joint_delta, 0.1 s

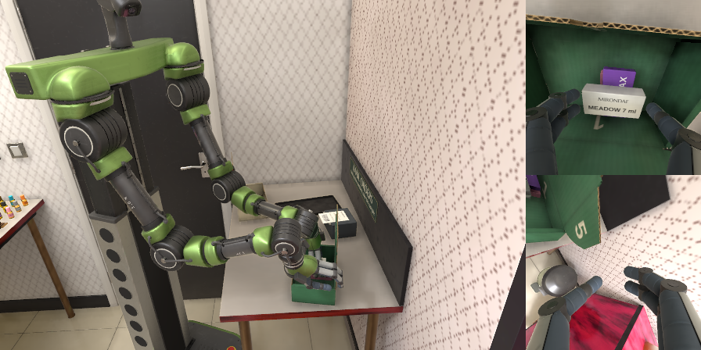R joints -6 19 91 15 -103 -2, 679 -94 1064, 69 33 -64, 68 -2 73, 30, tips 0 -24 145, 12 23 146, -12 23 146. L joints -18 18 73 -40 -100 -61, 587 141 920, 21 2 -98, -18 98 -2, 92, tips 0 55 145, 12 -54 146, -12 -54 146. Torso joints 776. Base. Camera 809 -844 1797, -35 82 -45, 93 36 -6

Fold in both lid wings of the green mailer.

R500500500500500500501t500500500i500500500m500500500 L500498539495472476501t500500500i500500500m500500500 B500500500
